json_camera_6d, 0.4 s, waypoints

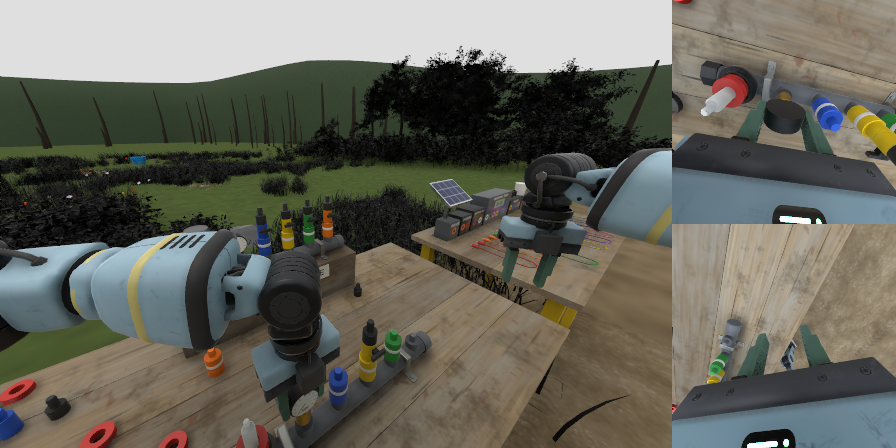R 381 109 458, 1 93 37, 95 11 -30, 45. L -53 270 350, 0 93 37, 82 -21 53, 48. Base. Camera 501, 0 -93 -37
{"right": {"position": [0.381, 0.109, 0.458], "rotation": [0.321, -0.350, 0.880, 0.947, 0.107, -0.303], "gripper": 0.045}, "left": {"position": [-0.053, 0.270, 0.350], "rotation": [-0.573, -0.306, 0.760, 0.820, -0.213, 0.531], "gripper": 0.048}, "base": [0.000, 0.000, 0.000]}

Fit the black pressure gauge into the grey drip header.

{"right": {"position": [0.381, 0.109, 0.458], "rotation": [0.321, -0.351, 0.880, 0.947, 0.107, -0.303], "gripper": 0.045}, "left": {"position": [-0.053, 0.294, 0.359], "rotation": [-0.575, -0.306, 0.759, 0.818, -0.216, 0.533], "gripper": 0.038}, "base": [0.000, 0.000, 0.000]}
